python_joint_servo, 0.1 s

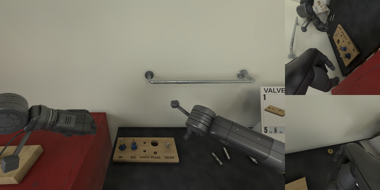R joints 86 29 -77 94 40 -91 102, 624 -122 57, 17 20 -97, 79 -61 1, 19, tips 16 23 106, 17 71 108, 6 44 74, -10 40 66, -22 39 59. L joints 92 79 -68 125 93 -55 -43, 470 264 167, 56 12 -82, -21 98 0, 9, tips 15 -30 124, 15 -64 126, 7 -44 74, -10 -40 66, -21 -39 60. Torso joints 191. Base. Head 9 20. Camera 165 15 501, 87 14 -48, 15 -99 -2
right.servo_j([1.503, 0.511, -1.338, 1.639, 0.693, -1.581, 1.787])
right.gripper.move(0.019)
right.move_thumb(0.016, 0.023, 0.106)
right.move_index(0.017, 0.071, 0.108)
right.move_middle(0.006, 0.044, 0.074)
right.move_ring(-0.010, 0.040, 0.066)
right.move_little(-0.022, 0.039, 0.059)
left.servo_j([1.614, 1.385, -1.187, 2.178, 1.625, -0.957, -0.747])
left.gripper.move(0.009)
left.move_thumb(0.015, -0.030, 0.124)
left.move_index(0.015, -0.064, 0.126)
left.move_middle(0.007, -0.044, 0.074)
left.move_ring(-0.010, -0.040, 0.066)
left.move_little(-0.021, -0.039, 0.060)
torso.move(0.191)
base.move(0.000, 0.000, 0.000)
head.move(0.148, 0.351)

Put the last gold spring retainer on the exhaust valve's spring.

right.servo_j([1.488, 0.499, -1.326, 1.585, 0.667, -1.621, 1.868])
right.gripper.move(0.020)
right.move_index(0.017, 0.070, 0.108)
right.move_little(-0.021, 0.039, 0.060)
left.move_index(0.015, -0.065, 0.125)
left.move_middle(0.007, -0.043, 0.074)
